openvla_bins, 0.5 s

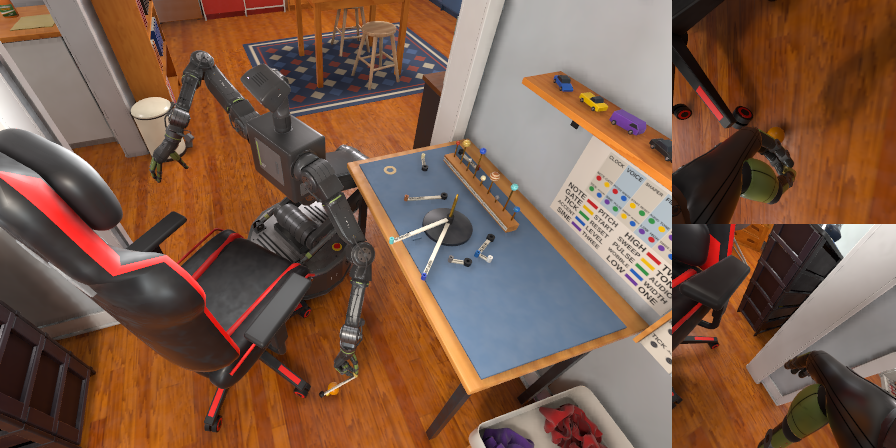R -656 -205 1456, 0 67 74, -74 50 -45, 96, tips 15 -12 123, 21 106 124, 4 106 125, -13 107 122, -28 104 102. L 73 585 1437, 48 85 22, 74 -26 -62, 2, tips 17 -41 123, 24 -59 125, 5 -57 124, -10 -43 56, -22 -42 51. Base. Camera 1604, -1 -67 -74

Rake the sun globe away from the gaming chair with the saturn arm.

128 128 128 128 128 128 255 128 128 128 128 128 128 128 128 128 128 128 128 128 128 128 133 134 116 123 146 133 0 128 128 128 128 128 128 128 128 128 128 128 128 128 128 128 128 128 128
